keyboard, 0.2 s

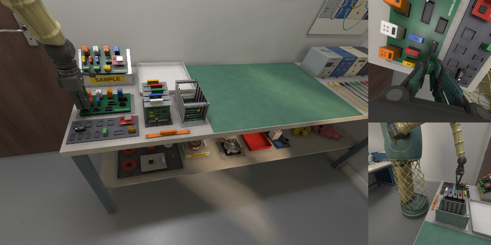R -388 514 582, 0 100 0, 27 0 -96, 13. Base. Camera 580, 6 71 70, 100 -9 0

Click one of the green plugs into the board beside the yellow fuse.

> a2 f1 w3 e2 x6
